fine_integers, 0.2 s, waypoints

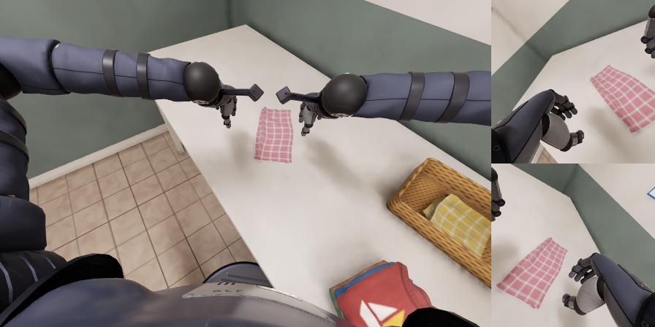R 550 -100 146, 6 2 -100, 100 2 6, 33, tips 15 23 124, 21 71 125, 4 72 125, -12 72 121, -28 74 109. L 549 119 147, 6 -2 -100, -100 1 -6, 33, tips 15 -23 124, 21 -71 125, 4 -71 125, -13 -72 121, -28 -74 109. Base. Head 8 56. Camera 120 10 554, 55 8 -83, 14 -99 0
54960,-9965,14629,21807,22222,817,3341,1484,2287,12445,2117,7103,12497,397,7152,12510,-1228,7171,12134,-2787,7351,10916,54942,11887,14669,-21846,22171,-867,3288,1537,-2291,12445,2082,-7086,12540,388,-7072,12512,-1289,-7173,12139,-2761,-7357,10898,0,0,0,1410,9763

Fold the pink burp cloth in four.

56228,-9806,14112,21589,22845,1303,5211,1489,1312,12441,2113,8034,12491,399,8048,12506,-1226,8030,12127,-2728,8098,10913,56133,10686,14198,-21628,22799,-1294,5189,1545,-1331,12437,2079,-8015,12533,389,-8021,12509,-1288,-8020,12133,-2703,-8109,10896,0,0,0,1410,9763
